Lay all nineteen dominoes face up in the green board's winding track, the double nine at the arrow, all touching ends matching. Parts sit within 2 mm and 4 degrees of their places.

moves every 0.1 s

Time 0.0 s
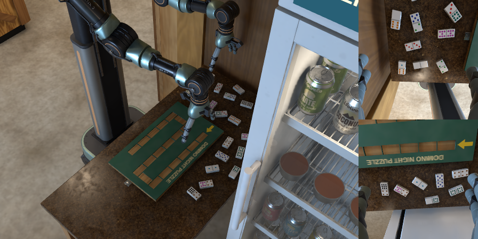C551 R516798482500600500566500575126t500425646i512574647m488574647e449733525 L545797571500600500434500425126t500575645i512426647m488426647e485752623

R499499501 L499499500
L499499500500504500500
L499499501500510500500
L499499501500520500500
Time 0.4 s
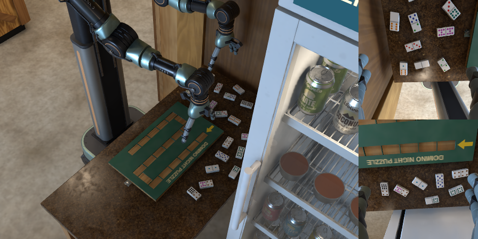C551 R516798482500600500566500575126t500425646i512574647m488574647e449733525 L545797571500600500427500432126t500575645i512426647m488426647e485752623

L499499501500529500500
L499499501500536500500
L499499500500541500500
L499499500500544500500
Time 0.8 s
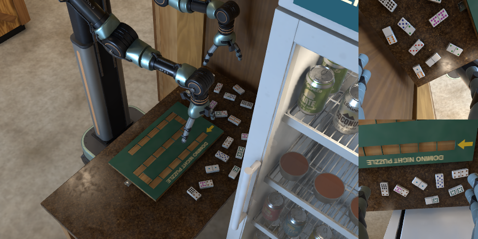C551 R517798482500600500566500575126t500425646i512574647m488574647e449733525 L545797571500600500402500481126t500575645i512426647m488426647e485752623

L499499500500544500500
L499499501500544500500
L499499501499544500500
L499499501499545500500
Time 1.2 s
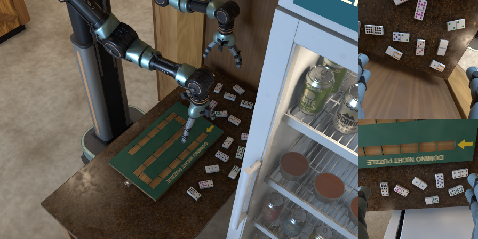C551 R517798482500600500566500575126t500425646i512574647m488574647e449733525 L545797571500600500410500544126t500575645i512426647m488426647e485752623

L499499500500545500500
L499499500500544500500
L499499500500544500500
L499499501500545500500
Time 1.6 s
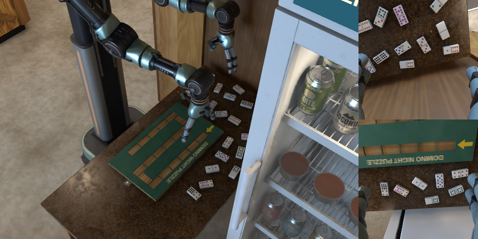C551 R517798482500600500566500575126t500425646i512574647m488574647e449733525 L545797571500600500456500590126t500575645i512426647m488426647e485752623

L499499500500545500500
L499499500500544500500
L499499500500544500500
L499499501500542500500
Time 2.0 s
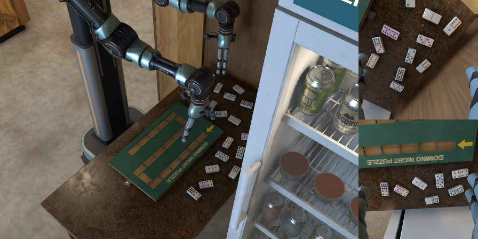C551 R517798482500600500566500575126t500425646i512574647m488574647e449733525 L545797571500600500520500598126t500575645i512426647m488426647e485752623

L499499501500538500500
L499499501500531500500
L499499500500523500500
L499499500500514500500
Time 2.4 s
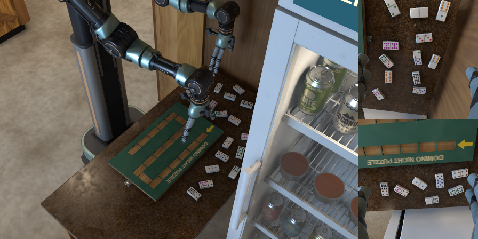C551 R517798482500600500566500575126t500425646i512574647m488574647e449733525 L545797571500600500558500582126t500575645i512426647m488426647e486752623

hold
hold
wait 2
L498499501
hold
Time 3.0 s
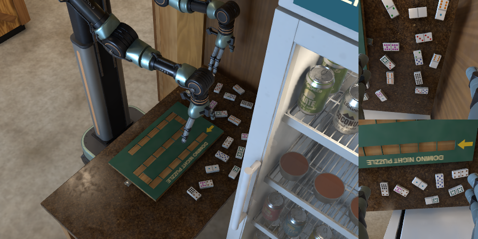C551 R517798482500600500566500575126t500425646i512574647m488574647e449733525 L545797571500600500559500580126t500575645i512426647m488426647e485752623

L498498501
hold
hold
hold
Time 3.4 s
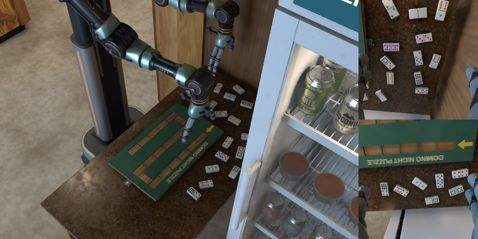C551 R516798482500600500566500575126t500425646i512574647m488574647e449733525 L544797571500600500559500581126t500575645i512426647m488426647e485752623

B502497496
B507488486
B513476472
B518464460
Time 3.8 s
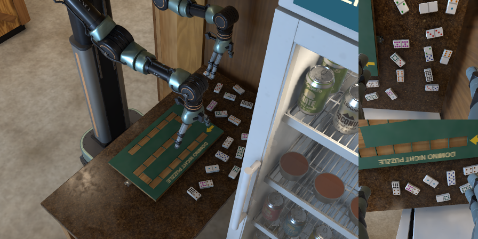C551 R511797475499600499569501572126t500425646i512574647m488574647e445733518 L543797563499600500563501578126t500575645i512426647m488426647e485752615

B522454449
B526447441
B527443436
R498498502 B527444436
